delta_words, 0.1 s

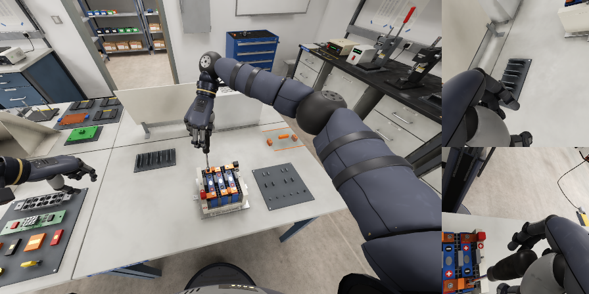R -52 372 375, 0 100 1, -38 1 -93, 44, tips 15 17 125, 24 77 126, 6 76 125, -10 41 66, -21 39 59. L -418 433 239, 0 100 0, -53 0 -85, 19, tips 15 -23 125, 16 -70 125, 6 -43 74, -10 -40 66, -21 -39 59. Base. Camera 676, 0 74 67, 100 0 0

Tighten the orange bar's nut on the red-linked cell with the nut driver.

R left 2 tipaway 0 open 1t500500500m500500500l500500500 L right 0 close 1t500500500i500500500m500499500r500500500l500500500 B500500500
